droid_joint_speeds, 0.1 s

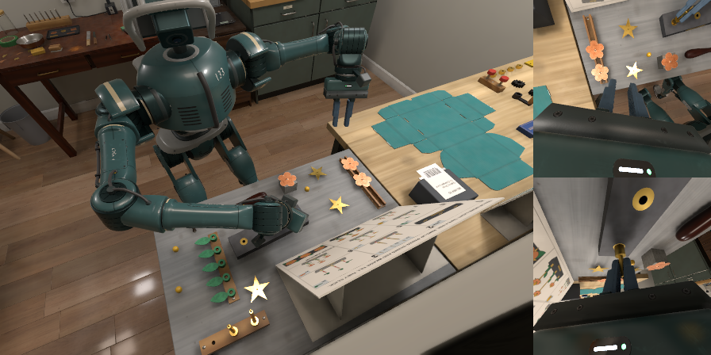R joints 92 22 -98 74 -51 64 114, 502 23 60, -19 60 -78, -95 -31 -1, 7. L joints 98 71 -70 116 -78 92 9, 418 273 192, 28 -22 -93, -63 -77 0, 22. Torso joints 287. Base. Camera 749 -252 694, -49 36 -79, 62 78 -2

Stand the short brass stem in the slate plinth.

[0.05, 0.02, 0.02, 0.03, 0.01, 0.02, 0.04, 1.00, 0.01, 0.01, 0.01, 0.02, 0.01, 0.00, 0.01, 0.80, 0.000, 0.000, 0.000, 0.00]
